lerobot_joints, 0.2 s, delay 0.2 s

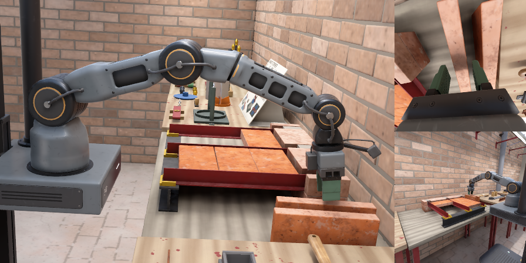R joints 7 63 48 1 61 -5, 704 -82 899, 14 -1 -99, -5 -100 0, 48. Torso joints 496. Base. Camera 376 -1087 1298, 1 96 -26, 100 0 6
{"j1.pos": 7.4, "j2.pos": 62.9, "j3.pos": 47.9, "j4.pos": 0.5, "j5.pos": 61.1, "j6.pos": -4.9, "grip.pos": 51, "t1.pos": 496.1, "forward.pos": 0.0, "left.pos": 0.0, "turn_left.pos": 0.0}

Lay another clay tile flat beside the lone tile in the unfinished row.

{"j1.pos": 7.3, "j2.pos": 66.0, "j3.pos": 48.1, "j4.pos": 0.5, "j5.pos": 57.7, "j6.pos": -4.9, "grip.pos": 51, "t1.pos": 496.1, "forward.pos": 0.0, "left.pos": 0.0, "turn_left.pos": 0.0}
